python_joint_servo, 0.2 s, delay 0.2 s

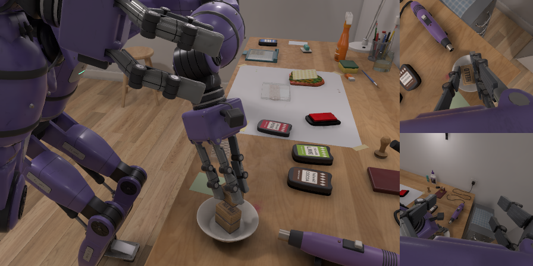R joints 46 64 56 122 -105 90 8, 558 -422 415, 92 21 -32, 22 -98 -1, 128. L joints 131 16 -83 79 -107 70 61, 585 -319 121, 36 -25 -90, -58 -81 0, 29. Torso joints 297. Camera 640 -799 533, -21 83 -52, 97 25 0
right.servo_j([0.811, 1.116, 0.985, 2.133, -1.840, 1.579, 0.134])
right.gripper.move(0.128)
left.servo_j([2.294, 0.280, -1.446, 1.383, -1.862, 1.224, 1.058])
left.gripper.move(0.029)
torso.move(0.297)

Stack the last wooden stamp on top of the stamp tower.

left.servo_j([2.276, 0.273, -1.459, 1.386, -1.883, 1.212, 1.071])
left.gripper.move(0.000)
